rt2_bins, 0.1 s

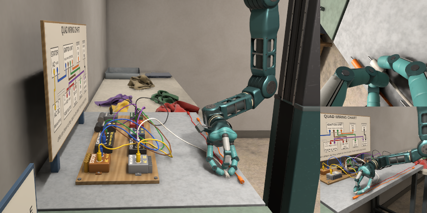R 259 296 901, 0 71 -71, -1 -71 -71, 15, tips 0 15 130, 14 8 152, -14 8 153. Base. Camera 551 1150 1310, -10 -97 -24, -100 9 3

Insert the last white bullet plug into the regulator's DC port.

0 128 128 128 128 128 128 230 128 128 129 128 128 128 128 128 128 128 128 128
